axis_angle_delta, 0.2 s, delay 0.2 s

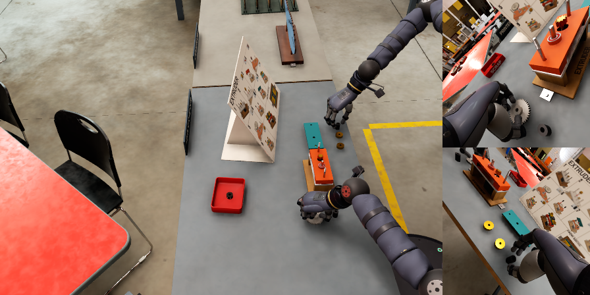R 433 -262 870, 0 0 -100, 83 56 0, 25, tips 15 27 124, 23 67 126, 6 67 126, -10 40 66, -21 39 60. L 477 173 851, 0 0 -100, -96 27 0, 16, tips 17 -25 106, 17 -69 108, 6 -44 75, -10 -40 66, -21 -39 59. Base. Camera 488 973 1923, 23 -68 -70, -96 -25 -7

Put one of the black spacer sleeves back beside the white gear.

right position: -0.1 0.0 -0.9; rotation: 0.37 -0.92 0.13 0.1; gripper: 2.5; thumb: 0.0 0.0 0.0; index: 0.0 0.0 0.0; middle: 0.0 0.0 0.0; ring: 0.0 0.0 0.0; little: 0.0 0.0 0.0
left position: 0.0 0.0 -0.9; rotation: -0.98 -0.22 0.00 0.5; gripper: 1.6; thumb: 0.0 0.1 0.1; index: 0.0 0.0 0.0; middle: 0.0 0.0 0.0; ring: 0.0 0.0 0.0; little: -0.1 0.0 0.0
base: 0.0 0.0 0.0
